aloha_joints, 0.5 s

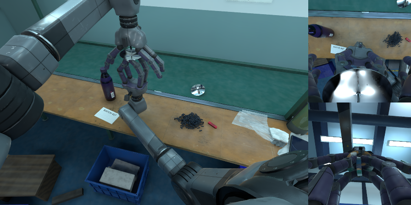R joints 20 0 -11 73 3 88 29, 645 -216 355, -1 2 100, -77 -64 0, 4, tips 22 -13 175, 22 10 174, -22 11 173, -22 -10 174. L joints 97 -15 -75 32 -97 102 -87, 648 -221 297, 0 -1 -100, -71 -71 1, 151, tips 22 115 156, 22 -116 159, -22 -114 159, -22 116 159. Torso joints 567. Camera 123 -39 640, 64 -34 -69, -47 -88 0
[1.697, -0.267, -1.316, 0.566, -1.687, 1.789, -1.520, 1.00, 0.022, 0.115, 0.156, 0.022, -0.116, 0.159, -0.022, -0.114, 0.159, -0.022, 0.116, 0.159, 0.343, 0.003, -0.191, 1.282, 0.048, 1.532, 0.514, 0.03, 0.022, -0.013, 0.175, 0.022, 0.010, 0.174, -0.022, 0.011, 0.173, -0.022, -0.010, 0.174, 0.567]

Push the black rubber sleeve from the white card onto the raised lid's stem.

[1.680, -0.264, -1.328, 0.583, -1.694, 1.777, -1.509, 1.00, 0.022, 0.115, 0.156, 0.022, -0.116, 0.158, -0.022, -0.116, 0.158, -0.022, 0.116, 0.158, 0.342, 0.004, -0.190, 1.290, 0.045, 1.523, 0.514, 0.00, 0.022, -0.007, 0.173, 0.022, 0.002, 0.171, -0.022, 0.004, 0.171, -0.022, -0.003, 0.171, 0.567]
